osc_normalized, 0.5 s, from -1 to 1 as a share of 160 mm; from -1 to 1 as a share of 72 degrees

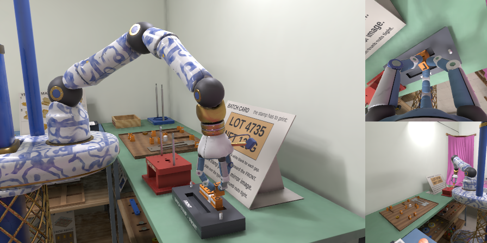R 433 -425 100, 12 5 -99, -88 -45 -13, 15, tips 0 -17 147, 8 4 143, -17 10 147. Base. Camera 98 -1133 422, 31 93 -18, 95 -32 -3

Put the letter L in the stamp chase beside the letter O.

[-0.022, -0.071, -0.015, 0.006, 0.001, -0.031, 1.00, 0.000, 0.000, 0.000, 0.002, 0.003, 0.003, 0.002, 0.007, 0.004, 0.000, 0.000, 0.000]
